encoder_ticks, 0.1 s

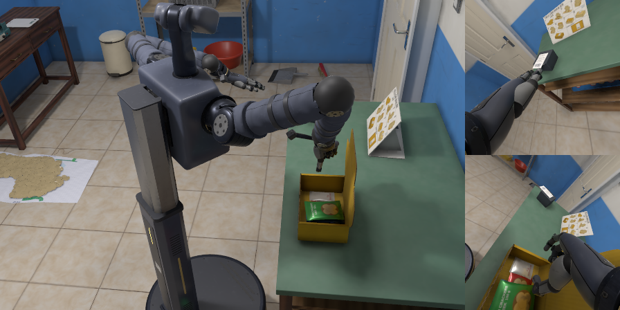R joints -29 129 -6 136 13 -10 87, 384 -257 993, 0 0 -100, 77 64 0, 39, tips 15 9 115, 15 84 117, 6 43 74, -10 40 66, -21 39 60. L joints 76 84 -96 133 42 -45 53, 442 288 983, 9 -2 -100, -96 25 -9, 30, tips 55 -104 74, 27 -144 96, 4 -153 102, -17 -145 97, -40 -122 85. Torso joints 760. Base. Camera -516 -1149 1987, 42 68 -60, 82 -56 -6
1719,3515,1976,3597,2195,1939,3043,39,15,9,115,15,84,117,6,43,74,-10,40,66,-21,39,60,2916,3006,953,3556,2524,1534,2647,30,55,-104,74,27,-144,96,4,-153,102,-17,-145,97,-40,-122,85,760,0,0,2048

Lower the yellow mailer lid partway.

1719,3515,1975,3598,2195,1939,3043,39,15,9,115,15,84,116,6,44,73,-10,40,66,-21,39,60,2916,3007,952,3557,2522,1534,2648,30,55,-104,74,27,-144,96,4,-153,102,-18,-145,97,-40,-122,85,760,0,0,1965
